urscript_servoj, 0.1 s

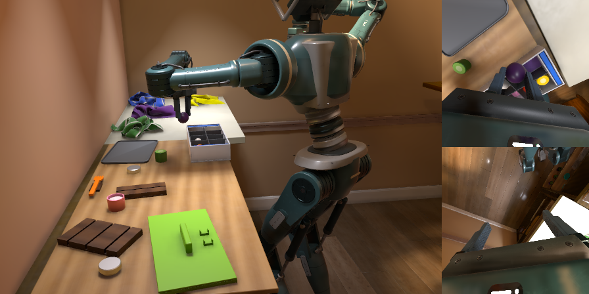R joints -1 121 29 125 -49 92 -136, 296 -293 1160, 0 0 -100, 0 100 0, 110. L joints 82 56 -78 109 -92 97 56, 436 249 979, 0 0 -100, 5 -100 0, 39. Torso joints 399. Base. Camera -722 1138 1332, 69 -65 -32, -69 -72 -2
servoj([-0.0147, 2.1106, 0.5112, 2.1738, -0.8573, 1.6142, -2.3740]) # right
rq_move(0) # right
servoj([1.4389, 0.9732, -1.3644, 1.9024, -1.6080, 1.6872, 0.9696]) # left
rq_move(164) # left
set_torso([0.399])
set_base([0.000, 0.000, 0.0000])

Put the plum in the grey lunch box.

servoj([1.4282, 0.8680, -1.3722, 1.9078, -1.6249, 1.6833, 1.0773]) # left
rq_move(167) # left
set_base([0.000, 0.000, -0.0003])
